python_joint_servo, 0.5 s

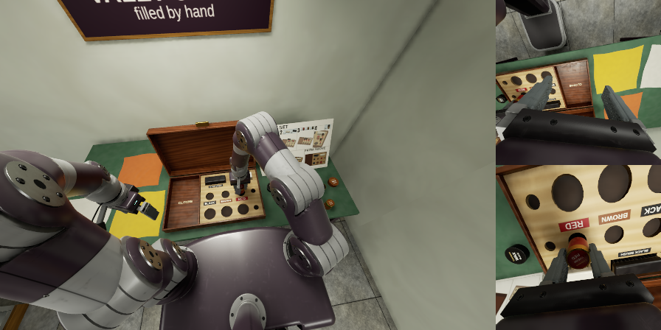R joints -25 47 17 100 1 15 24, 412 -27 900, 1 1 -100, 0 100 1, 41. L joints 35 -10 19 132 0 39 -55, 251 322 1125, 1 1 -100, 34 94 1, 94. Torso joints 805. Base. Head -8 55. Camera 13 -9 1670, 57 -8 -82, -14 -99 0
right.servo_j([-0.429, 0.826, 0.289, 1.745, 0.013, 0.266, 0.416])
right.gripper.move(0.041)
left.servo_j([0.608, -0.182, 0.335, 2.299, -0.002, 0.680, -0.956])
left.gripper.move(0.094)
torso.move(0.805)
base.move(0.000, 0.000, 0.000)
head.move(-0.140, 0.960)

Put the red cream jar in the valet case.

right.servo_j([-0.425, 0.833, 0.296, 1.746, 0.013, 0.252, 0.412])
right.gripper.move(0.036)
